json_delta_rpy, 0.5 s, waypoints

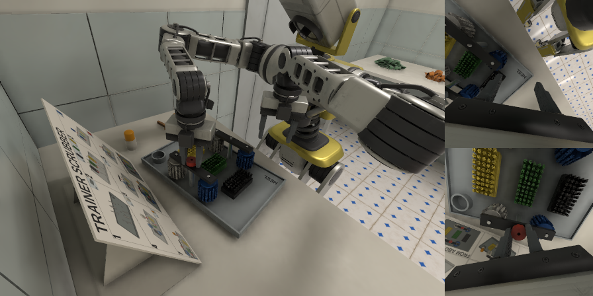R 437 -31 115, 0 0 -100, -65 76 0, 28. L 210 50 162, 0 0 -100, -68 73 0, 68. Base. Camera 665 355 511, -51 -60 -61, -79 61 7

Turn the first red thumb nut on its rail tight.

{"right": {"rotation": {"roll": -0.2, "pitch": 0.0, "yaw": -63.2}, "grip": 0.00}, "left": {"position": {"x": 0.0, "y": 0.0, "z": -0.1}}, "base": {"forward": -0.2, "left": 0.0, "turn_left": 0.0}}
